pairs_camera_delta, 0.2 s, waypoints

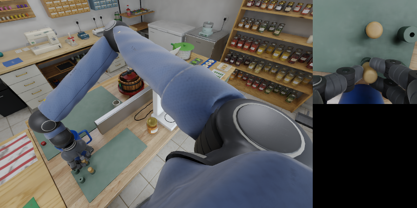R -398 313 736, -1 69 73, -64 56 -53, 6, tips 0 -12 175, 15 16 177, -15 17 177. Base. Head -47 46. Camera 807, 0 -69 -72

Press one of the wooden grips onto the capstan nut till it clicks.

position x=+1 y=-8 z=-7 grip=-6 thumb thumb_x=+0 thumb_y=+31 thumb_z=-19 index index_x=+0 index_y=-27 index_z=-13 middle middle_x=+0 middle_y=-28 middle_z=-13 | base forward=+0 left=+0 turn_left=+0.0 | head pan=+0.1 tilt=+0.0
